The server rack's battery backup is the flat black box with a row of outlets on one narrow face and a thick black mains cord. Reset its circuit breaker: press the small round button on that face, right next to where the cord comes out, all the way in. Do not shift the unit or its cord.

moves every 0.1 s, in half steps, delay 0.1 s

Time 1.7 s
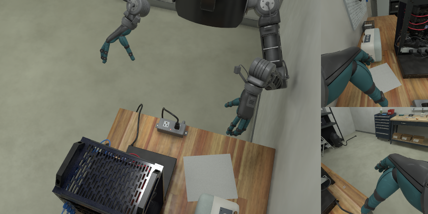C559 R453766470509580441400509497096t515488623i521606624m504606625r487607622e430711576 L560778406455589501501499600096t515512623i521394624m504394625r487393622e624805472

hold
Lt507496501i500497499m500499500
Lt537474501i501491496m500491499r500496499
Lt557443487i503475486m500478495r499487495
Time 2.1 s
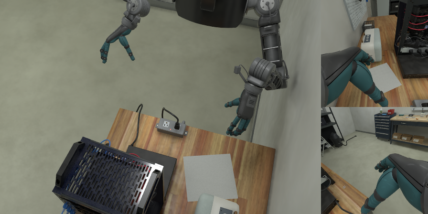C559 R453766470509580441400509497096t515488623i521606624m504606625r487607622e430711576 L560778406455589501501499600096t517511623i521394624m504394625r487393622e624805472

Lt549419467i505470479m500461483r497472485
Lt509413453i504473478m500465479r496470480
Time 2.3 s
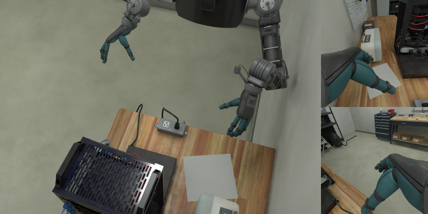C559 R453766470509580441400509497096t515488623i521606624m504606625r487607622e430711576 L560778406455589501501499600088t553487623i522384620m504383624r487388620e624805472

Lt485440464r496480484
Li501495495m501492492r498491492
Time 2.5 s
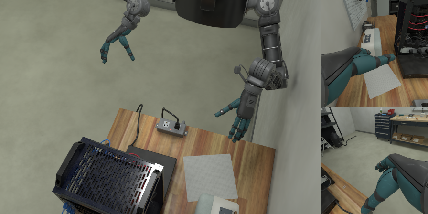C559 R453766470509580441400509497096t515488623i521606624m504606625r487607622e430711576 L560778406455589501501499600053t580428593i525365607m504355610r485366608e624805472

Lt488491496i501498497m501500500
Lt494502506i502506505m500525518r500511509
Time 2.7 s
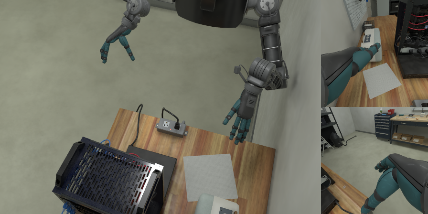C559 R453766470509580441400509497096t515488623i521606624m504606625r487607622e430711576 L560778406455589501501499600033t566403578i526361602m504349604r483359601e624805472

Lt491511513i502516512m500583518r503559522
Lt484517516i503518513m501606477r506598494
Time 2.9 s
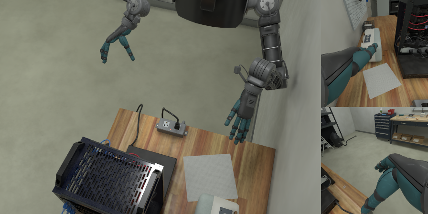C559 R453766470509580441400509497096t515488623i521606624m504606625r487607622e430711576 L560778406455589501501499600025t558399578i527364605m505355610r483360603e624805472

Lt479519514i502519510m501577440r507586451
Lt483510504i501511504r502543440
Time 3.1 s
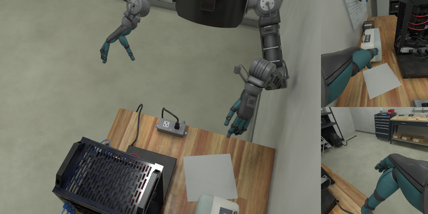C559 R453766470509580441400509497096t515488623i521606624m504606625r487607622e430711576 L560778406455589501501499600000t550409589i528379617m504432619r488420620e624805472

Lt490506501i500506501
Li500503500m500499494
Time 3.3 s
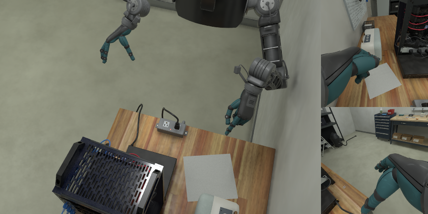C559 R453766470509580441400509497096t515488623i521606624m504606625r487607622e430711576 L560778406455589501501499600000t536419595i529390622m505460570r489464571e624805472

Lt500503501i500499499r500499497
B500500494
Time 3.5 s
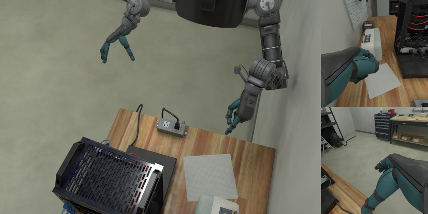C559 R453766470509580441400509497096t515488623i521606624m504606625r487607622e430711576 L560778406455589501501499600000t533420594i529392622m505460565r490463561e624805472

Lt500501500 B500500480
B500500463
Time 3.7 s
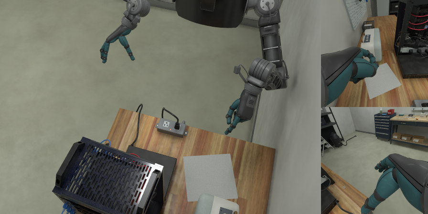C559 R453766470508580441400509498096t515488623i521606624m504606625r487607622e430711577 L560778406455589501501499600000t533422595i529391621m505460564r490462559e623805472

B500500449
B500500440
